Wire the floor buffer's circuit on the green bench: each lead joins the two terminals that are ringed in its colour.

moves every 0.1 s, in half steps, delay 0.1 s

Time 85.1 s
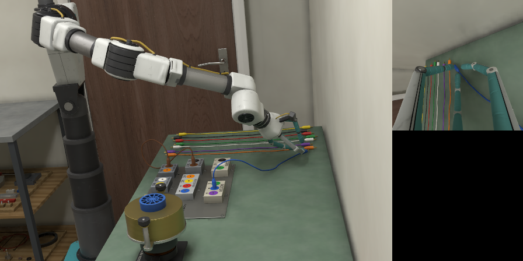C518 R566650657559564548450577459021t500483699i515509699m485509699e441560625

R512534552
R507534542
R502528524
R499518510
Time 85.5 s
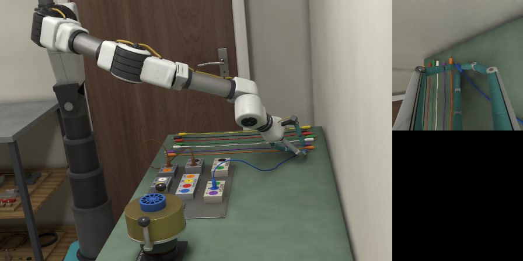C518 R569656665559564548450577459021t500483699i515509699m485509699e444563630

R496508504
Ri501503501m499503501
Ri501505501
Rm499505502
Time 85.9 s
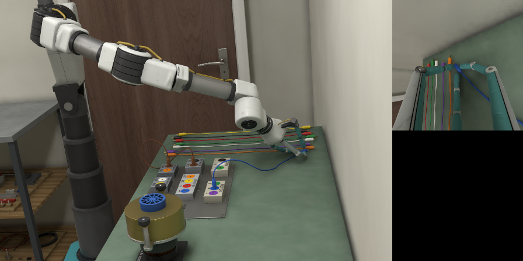C518 R569658665560564548450577460018t500483699i514505699m486505698e445565631

Ri502506501m498506502
R496498504i502507502
R496490504i502507502m498507502
R496486504500498500500i502508502m497507502
R497488506500496500500m497507502
R497496506
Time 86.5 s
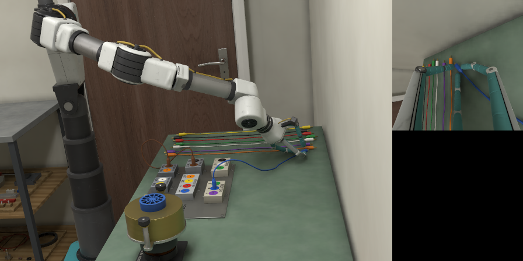C518 R569657665560564548450577459021t500483699i515509700m486509699e445564631

R497506506
R496510504m498502501
R496512504i502502501m498502501
R497512506
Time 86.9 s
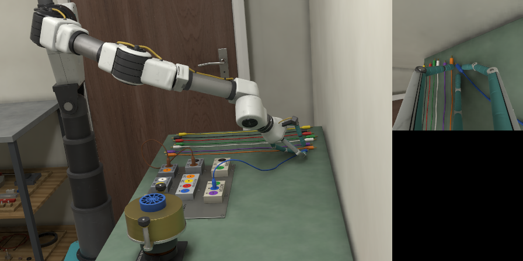C518 R569657665559564549451577459022t500483699i515510699m485510700e445565631

Ri502503501
hold
hold
R496506504i502506502
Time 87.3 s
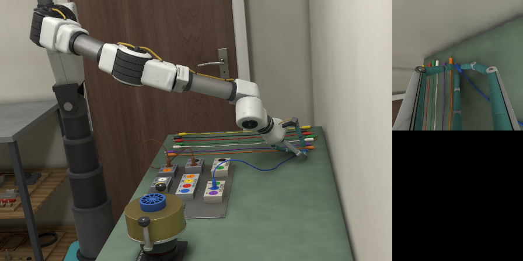C518 R569657665559564549451577459020t500483699i515507699m485507699e445566632

Rm498507501
Rt500501500i489495499m512495498
Ri484493495m517493494
Ri487495495m514494495
Ri491502497m509501497
